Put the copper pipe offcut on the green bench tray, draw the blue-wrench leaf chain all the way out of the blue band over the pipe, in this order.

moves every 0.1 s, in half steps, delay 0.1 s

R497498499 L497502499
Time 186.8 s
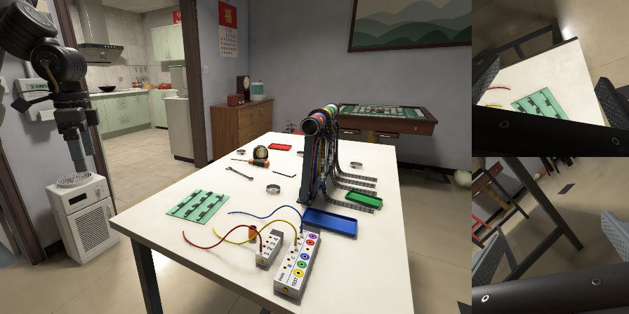C521 R465679233584507553547538420110e374626215 L406552376500600500459500591110e354455412

B504500500
B516500499
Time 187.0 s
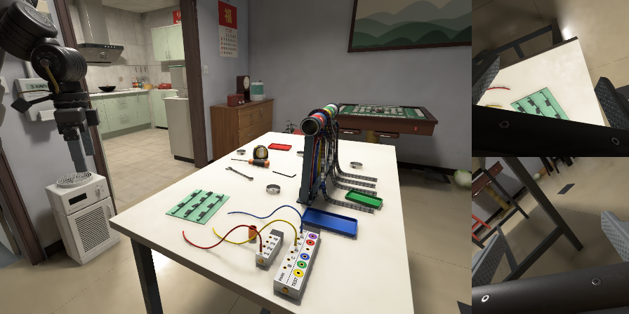C521 R465678233584507553547538420110e374626215 L406552376500600500459500591110e354455412

B530500497
R504506499 B543500496
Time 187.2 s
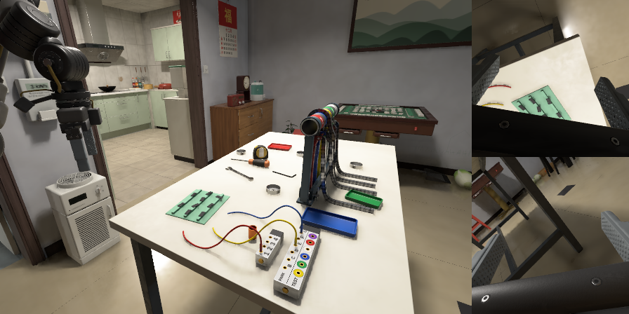C521 R470677233585507553547537420110e380626215 L411552377501600499459501591110e361455411

B554500495
B559500495
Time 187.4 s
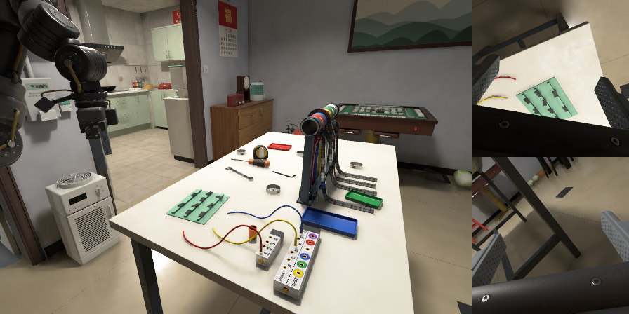C521 R478676234585507553547537420110e386626214 L419552378501600499459501591110e368454410

B559500494
B555500494
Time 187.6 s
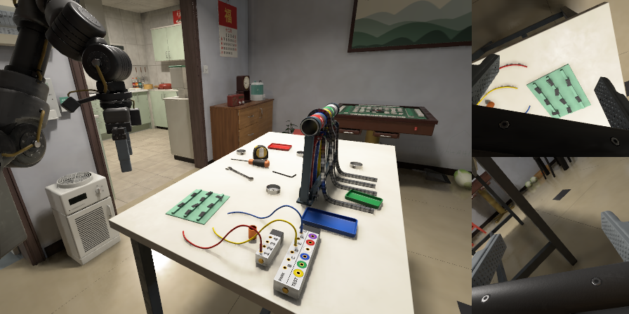C521 R491677232585507552546538419110e399625212 L434552376500600500460500592110e382453408

R499506503 B546500495
B534500496
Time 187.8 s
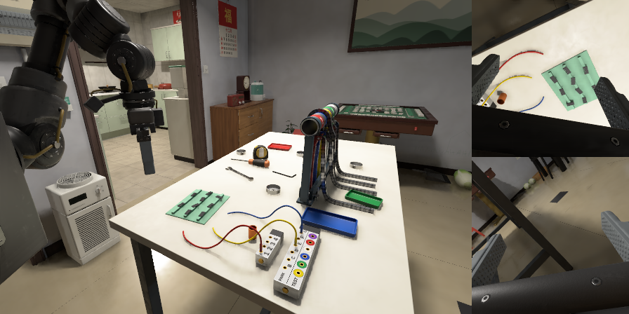C521 R503680229585507552545539420110e410625212 L448552372499600501461498592110e395454408

L479504522 B518500498
R489486505
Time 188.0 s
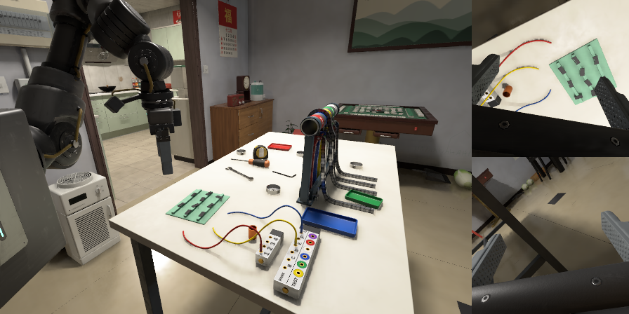C521 R509679230586508551545538419110e417626214 L455553375499600500461500592110e402455411

hold
hold
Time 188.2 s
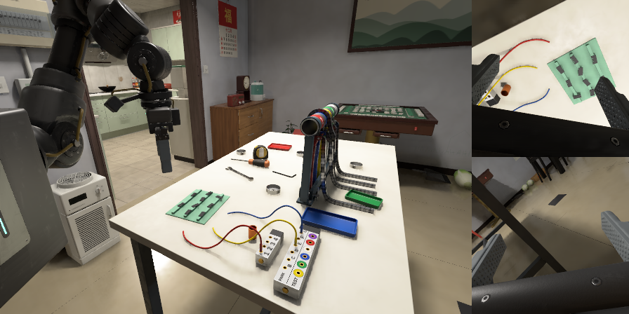C521 R508678229586507551545538419110e417626214 L452552374500600500461500592110e402455411

hold
hold
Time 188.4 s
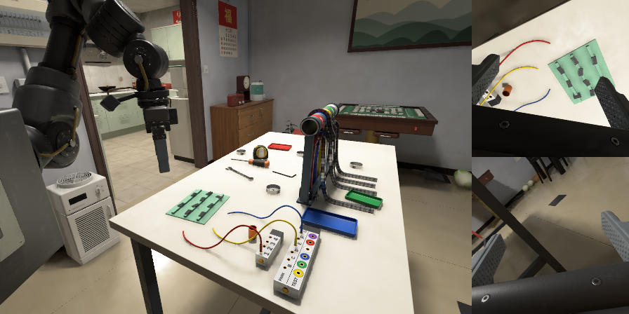C521 R509679229586507551545538419110e417626214 L454552374500600500461500592110e402455411

hold
hold
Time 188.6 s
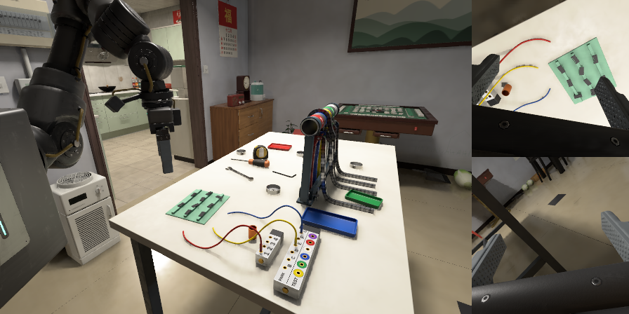C521 R509679230586507551545538419110e417626214 L454552374500600500461500592110e402455411

hold
hold
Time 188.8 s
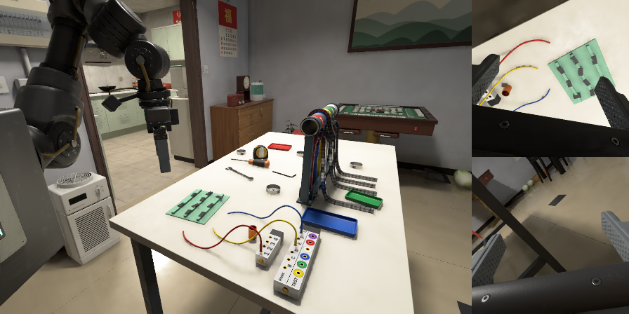C521 R508679229586507551545538419110e417626214 L453552374500600500461500592110e402455411

L509510496493486500497e534516520
L516514491486474500494e546536546
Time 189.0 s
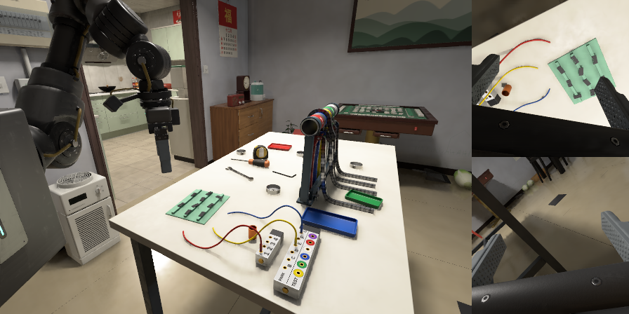C521 R509679229586507551545538419110e417626214 L454552374500600498458501591110e403456413

L520518491481468501500e550548555
L521520492481466501496e545550551
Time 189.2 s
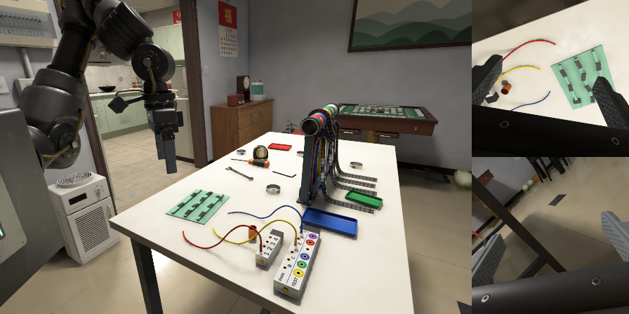C521 R509679229586507551545538419110e417626214 L457554373500600491448507585104e407462419

L522518490483466500500e540542540
L522516490483466500496
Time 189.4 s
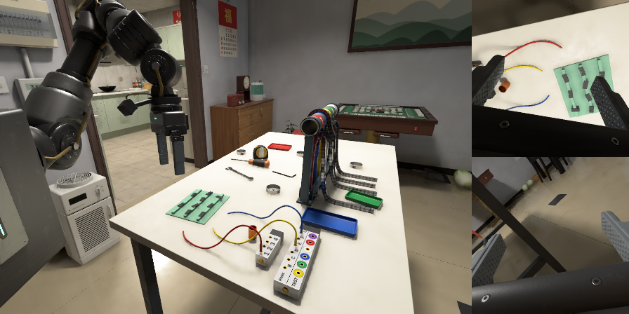C521 R509679230586507551545538419110e417626215 L459556372501599485438513577100e409467424

L522516490483468500500
L521516492481468501496
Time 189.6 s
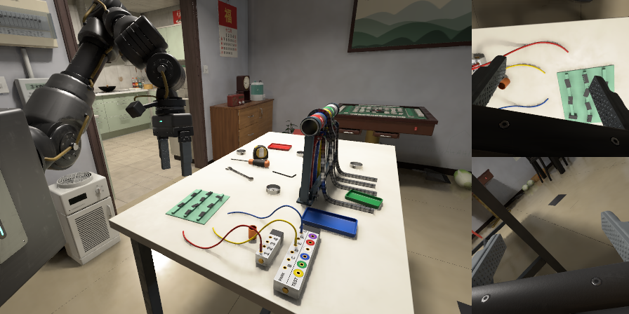C521 R509679229586507551545538419110e417626214 L461557371503598480431516570096e410468426

L523516494481466501500
L525514495483466500496
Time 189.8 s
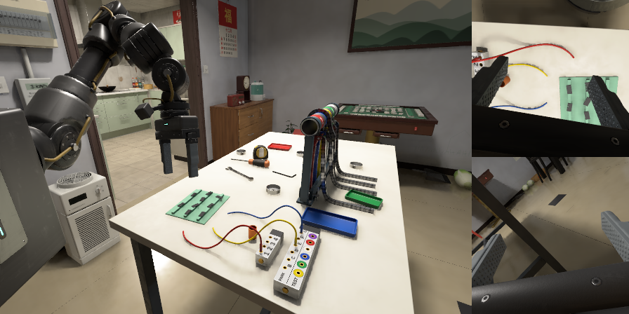C521 R509679229586507551545538419110e417626214 L464559370505596474423520560092e411472429

L525514495483466500500
L526514492481468501496
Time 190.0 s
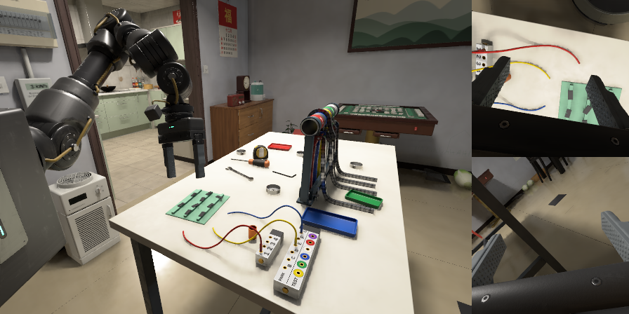C521 R509679230586507551545538419110e417626214 L467561370508595469416523549088e411475432

L525514495481468501500
L527514496483466500495
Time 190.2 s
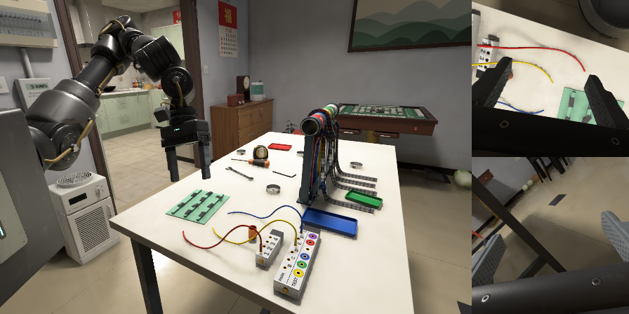C521 R509679229586507551545538419110e417626214 L470562369512592464411526537084e412479435

L527514496483466500500
L527512496482466503495
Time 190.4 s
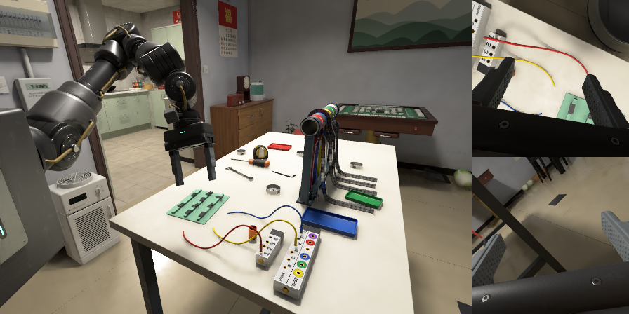C521 R509679230586507551545538419110e417626214 L473563369516590460407528524079e412483438

L528514498482466503500
L529514499484466501495
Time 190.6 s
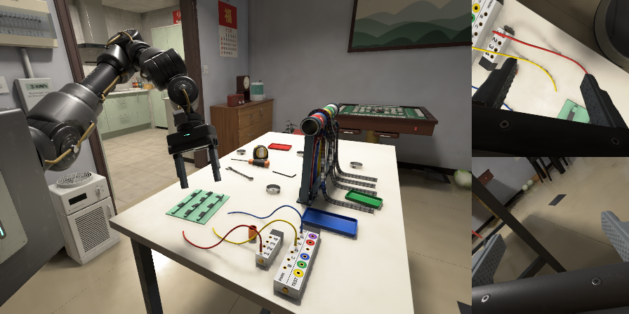C521 R509679229586507551545538419110e417626214 L476565369520588456404527510074e413486440

L527514501484466501500
L527512501484466501495
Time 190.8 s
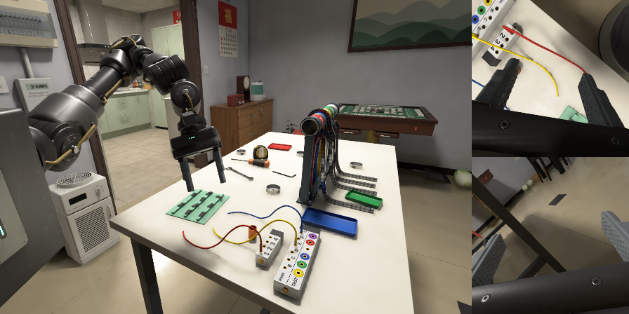C521 R509679230586507551545538419110e417626214 L480566369526585454404527497069e413489442

L527512501484466501500
L527514503484466501494
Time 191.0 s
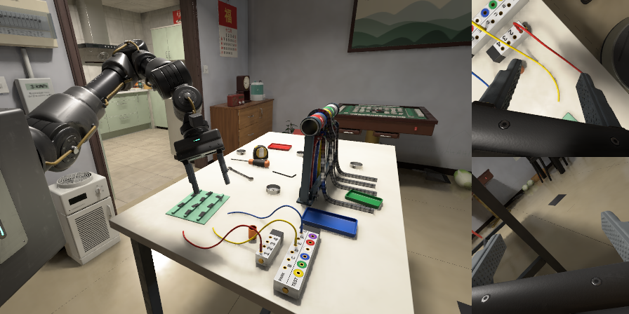C521 R509679230586507551545538419110e417626214 L483567369531582452405526483064e414492443

L527516503484466501500
L527516503484466501495
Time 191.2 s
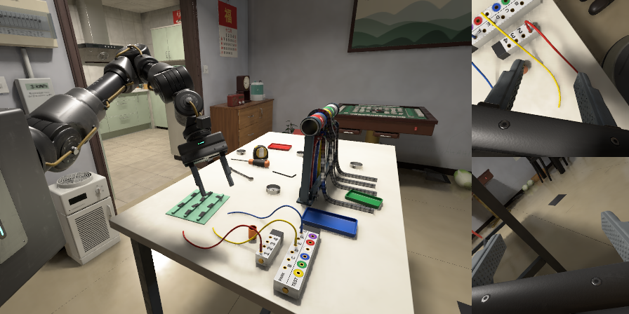C521 R509679230586507551545538419110e417626214 L486569369536580452408524470058e414495445

L525516505484466501500
L525516505485466503500
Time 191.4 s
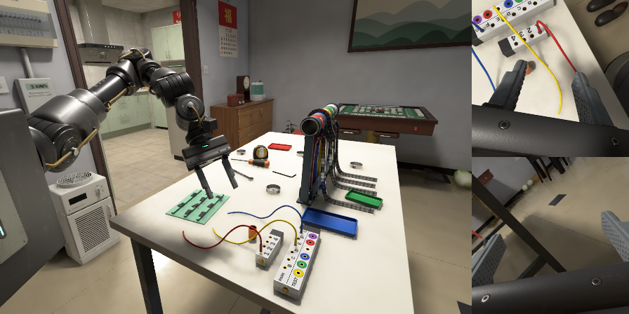C521 R509679230586507551545538419110e417626214 L490571370543577452413520454053e416499446

L523518506485466503500
L523520506486466500500
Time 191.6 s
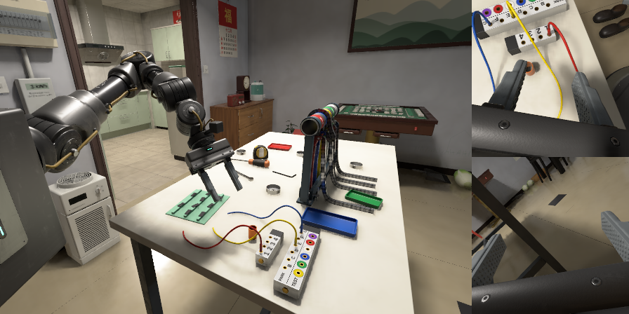C521 R509679230586507551545538419110e417626214 L492573370546575453418517445053e416500446

L523522506486466500500
L522522507487466502500
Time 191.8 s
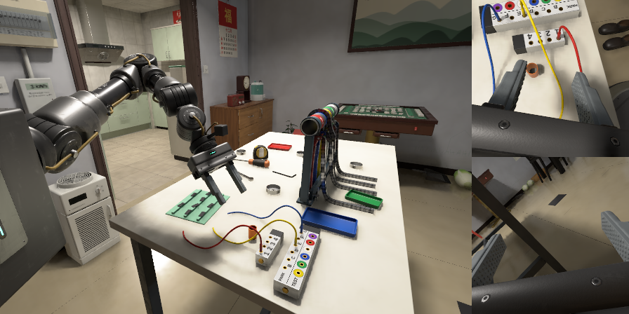C521 R509679230586507551545538419110e417626214 L496575371553572456427512432053e419502447

L520522508487464502500
L519522506487464502500
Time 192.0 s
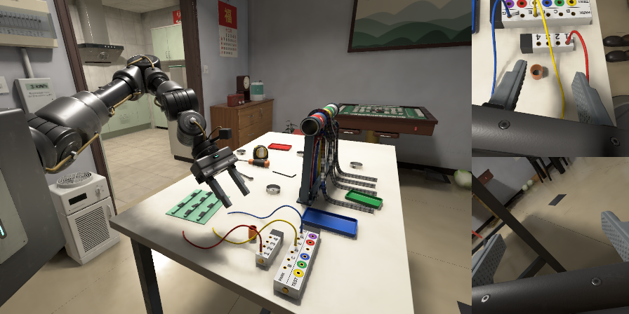C521 R509679230586507551545538419110e417626214 L498578372558571460437508423053e421503446

L519522506487466502500
L515522507488472501500
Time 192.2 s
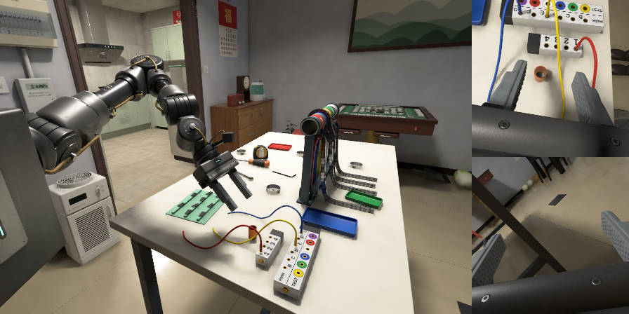C521 R509679230586507551545538419110e417626214 L500580373562569464447503415053e424503445

L508514504493482500500
hold
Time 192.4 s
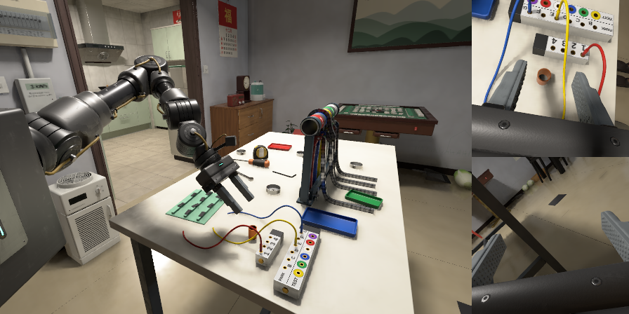C521 R509679229586507551545538419110e417626214 L502582373564569466453501412053e425503445

hold
hold
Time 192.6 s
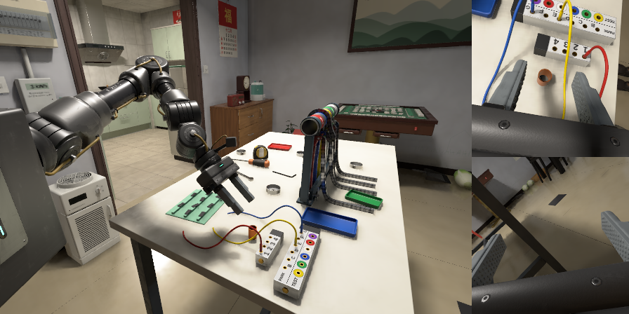C521 R509679230586507551545538419110e417626214 L502582373565568466454500411053e426504445

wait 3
L496502501
hold
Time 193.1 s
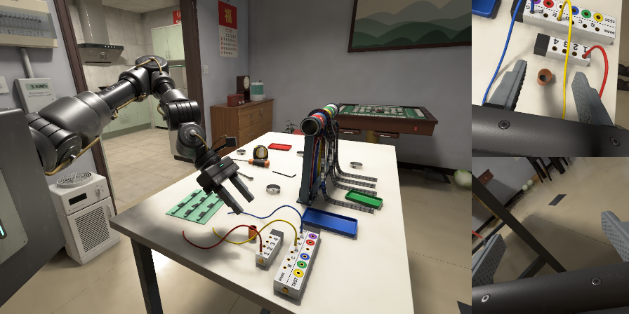C521 R509679230586507551545538419110e417626214 L502582373565568466454500411053e426504445

hold
L497500499
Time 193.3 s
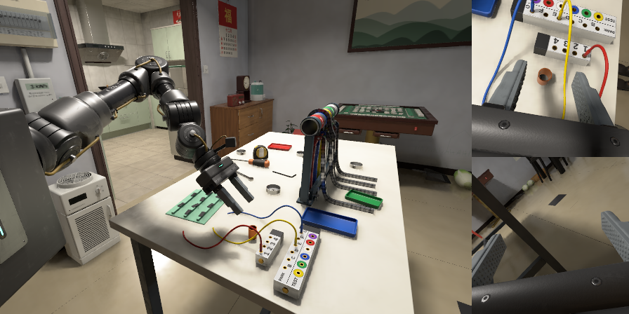C521 R509679230586507551545538419110e417626214 L502582373565568466454500411053e426504445

hold
L499508498500500500482
L503522498
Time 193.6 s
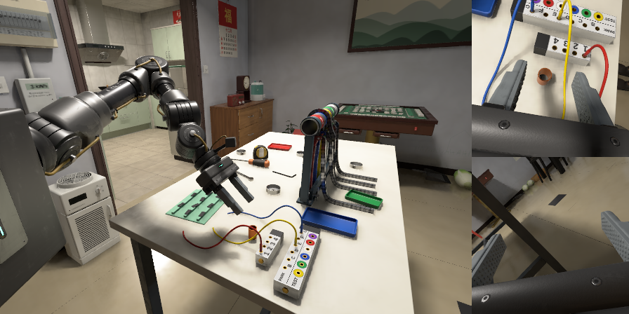C521 R509679229586507551545538419110e417626214 L502582373565568466454500411053e426504445

L507540495499500498480
L510552493
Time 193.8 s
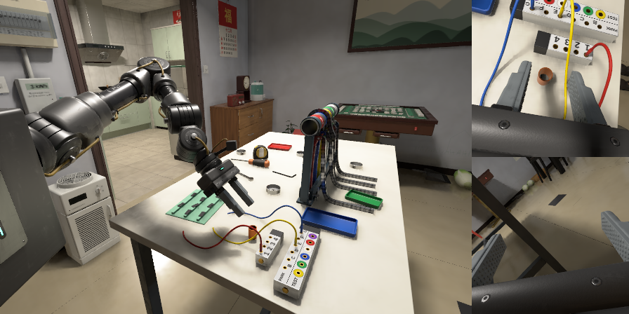C521 R509679229586507551545538419110e417626214 L502585373565568466454500411036e427505445

L513556494
L513548494
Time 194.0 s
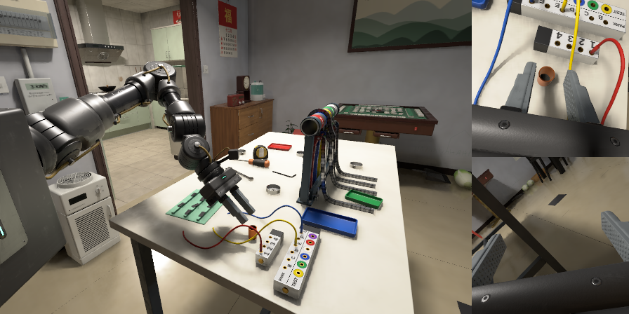C521 R509679230586507551545538419110e417626214 L504591372565568466454500411033e431508445

L512538492
L510528490
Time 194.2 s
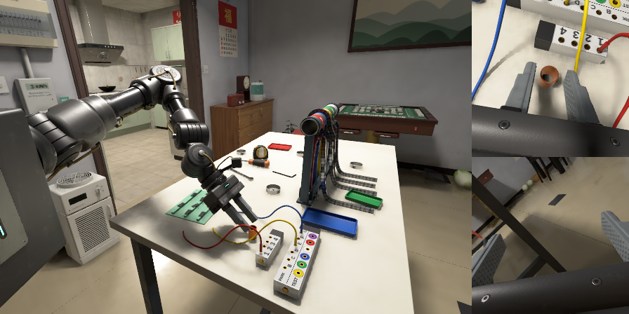C521 R509679230586507551545538419110e417626214 L505596372565568466454500411033e434511444

L507520493
hold
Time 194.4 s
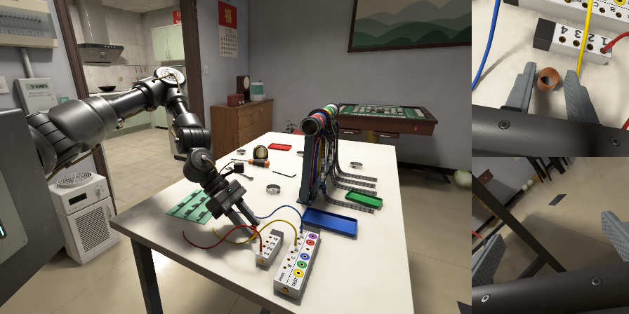C521 R509679230586507551545538419110e417626214 L507599371565568466454500411033e437513443

L499502498
hold
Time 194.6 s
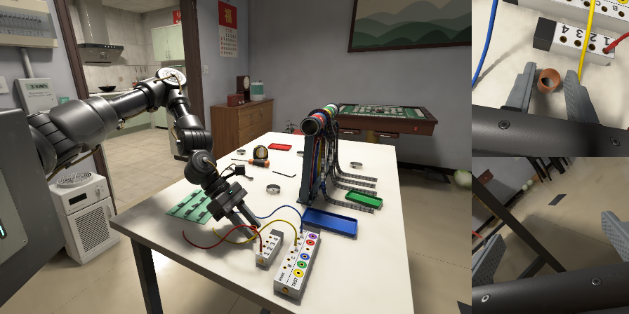C521 R509679230586507551545538419110e417626214 L507599371565568466454500411033e439514442

L497500499500500500467
hold
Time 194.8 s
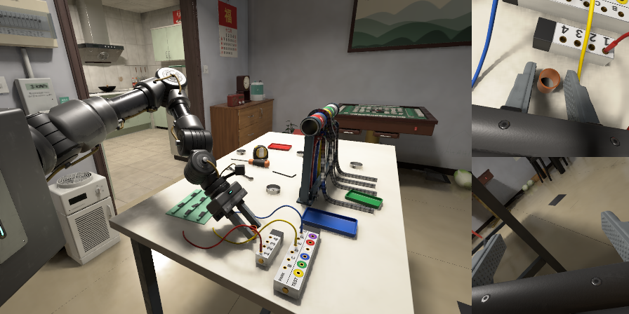C521 R509679230586507551545538419110e417626214 L507599371565568466454500411033e439514442

hold
hold
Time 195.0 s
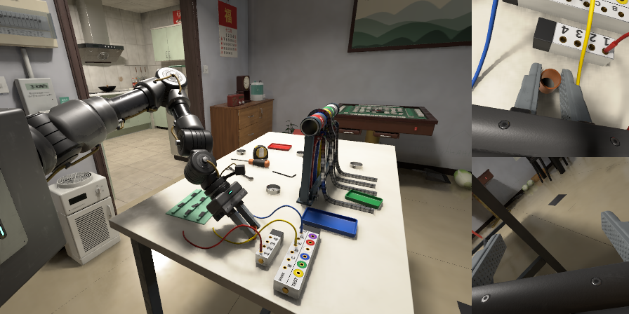C521 R509679230586507551545538419110e417626214 L507599371565568466454500411021e439514442

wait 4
L497480499
L498458501500498500500
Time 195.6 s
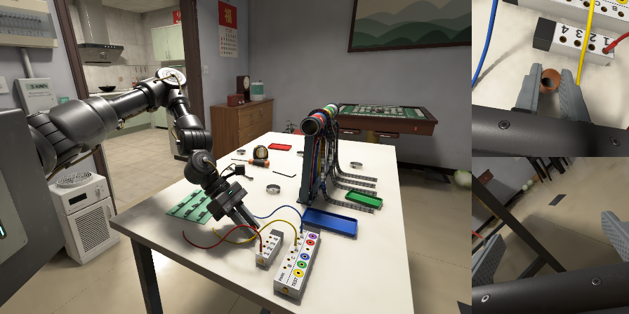C521 R509679229586507551545538419110e417626214 L507599371565568466454500411021e438513442

L499432506500494500500
L501418512500490500500
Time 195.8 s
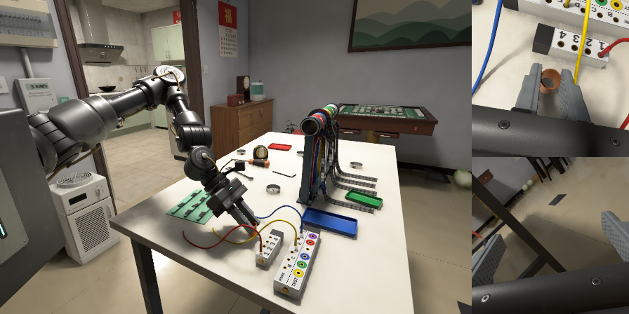C521 R509679230586507551545538419110e417626214 L507594371565568466455500411021e436508442

L498414526501478502500
L500420542501468502500
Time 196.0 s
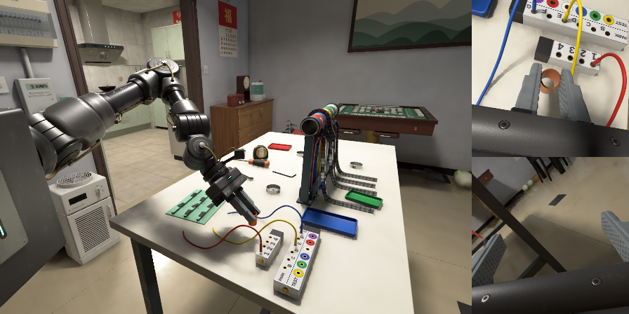C521 R509679230586507551545538419110e417626214 L507587372566568468457499410021e434504442

L498428550503462501500
L498436553502462499500
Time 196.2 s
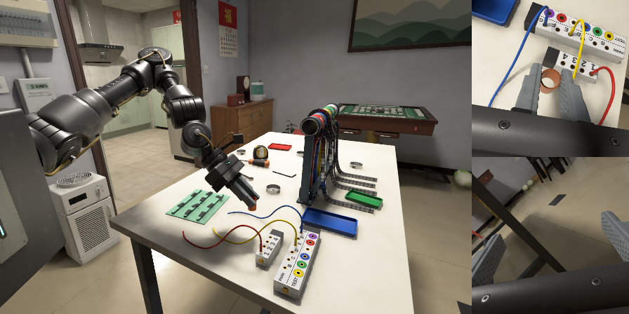C521 R509679229586507551545538419110e417626214 L507576377570568478470499405021e428492439

L500440553502462499500
L505444553501462502500
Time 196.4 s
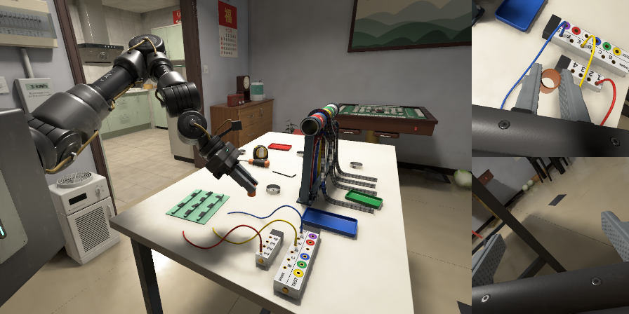C521 R509679229586507551545538419110e417626214 L507571381572568485480500402021e427489437

L511452544501468502500
L512466531500476500500
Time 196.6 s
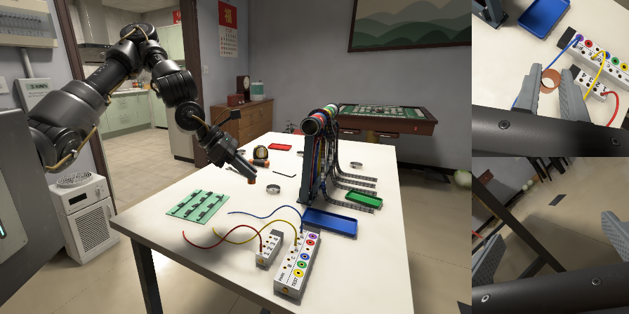C521 R509679230586507551545538419110e417626214 L508564388573568497496499400021e424478431

L507484517502486499500
L502494506
